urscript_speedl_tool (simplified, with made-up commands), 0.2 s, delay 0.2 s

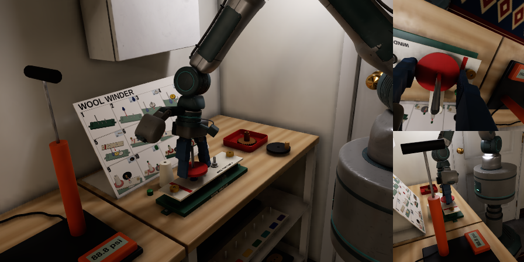R -58 432 783, -15 97 -17, -64 -22 -74, 79. Base. Camera 517, -2 37 93, 100 6 0

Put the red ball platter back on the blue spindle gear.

speedl(in_tool([-0.002, 0.000, 0.009, 0.00, 0.00, 0.00]), a=5)
rq_move(82)
set_base([0.000, 0.000, 0.00])
